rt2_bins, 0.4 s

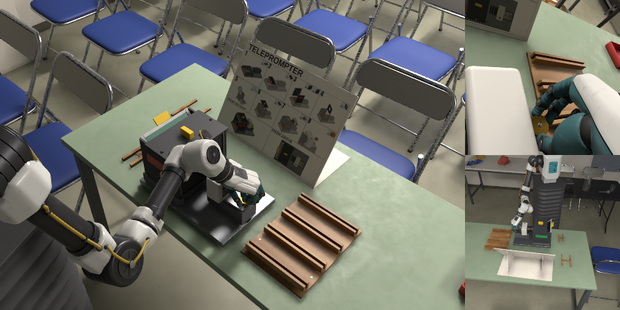R 454 -441 91, 0 1 -100, 55 -83 0, 14, tips 5 36 122, 25 64 124, 5 65 122, -10 41 66, -21 39 60. Base. Camera -333 -744 1067, 66 28 -69, 40 -92 0

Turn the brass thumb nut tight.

0 128 128 128 128 128 128 127 117 81 143 130 149 130 129 149 132 128 128 128 128 128 128 128 128 128
